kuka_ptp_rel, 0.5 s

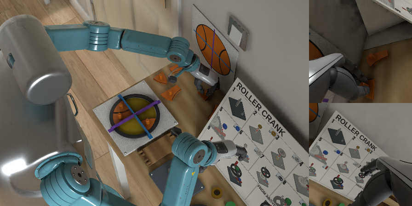R joints 41 28 -9 126 30 -115 26, 476 -263 234, 0 0 -100, 100 0 0, 96, tips 15 -12 123, 21 106 124, 4 106 125. L joints 57 18 -57 68 47 -54 3, 602 84 26, 0 1 -100, -81 59 1, 7, tips 15 -34 124, 21 -56 126, 4 -56 126. Torso joints 331. Camera 130 -782 1576, 16 49 -86, 93 -37 -4

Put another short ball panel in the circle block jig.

R: PTP_REL {A1 0.06, A2 0.01, A3 0.04, A4 0.05, A5 0.05, A6 -0.08, A7 0.01}
L: PTP_REL {A1 2.29, A2 3.10, A3 -0.63, A4 7.25, A5 0.98, A6 -4.81, A7 4.14}
L: GRIP(0.0)
L: SET_thumb({thumb_x 0.9, thumb_y -4.5, thumb_z -0.8})
L: SET_index({index_x 0.2, index_y -0.3, index_z -0.7})
L: SET_middle({middle_x -0.3, middle_y 1.9, middle_z -0.5})
